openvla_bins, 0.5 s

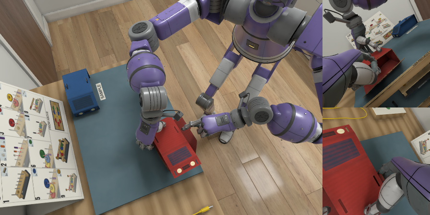R -16 99 847, 26 15 95, -54 84 2, 69, tips 15 4 125, 21 89 126, 4 88 125, -13 88 122. L 142 90 861, -35 50 79, 92 4 39, 0, tips 33 -78 95, 29 -110 121, 5 -40 64, -10 -37 59. Base. Camera 1671, -2 -48 -88

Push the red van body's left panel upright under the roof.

128 127 128 126 129 136 177 128 128 127 128 128 128 128 128 128 128 128 128 162 113 162 128 118 110 0 128 128 128 128 128 128 128 128 128 128 128 128 128 128 128
